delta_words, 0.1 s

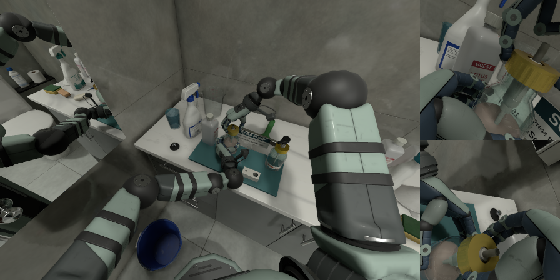R 96 454 468, -1 100 8, -99 1 -14, 42, tips 13 13 104, 20 68 105, 6 67 105, -8 36 47. L 91 525 461, 52 25 81, 84 0 -54, 60, tips 15 -5 105, 18 -77 105, 4 -78 105, -10 -77 102. Base. Head -12 48. Camera 607, 0 75 67, 100 0 0

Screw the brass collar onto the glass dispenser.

R down 5 close 15t501517497i499491499m500491498r500500500 L down 3 tipaway 0 close 15t502455486i499528496m500515498r500506500
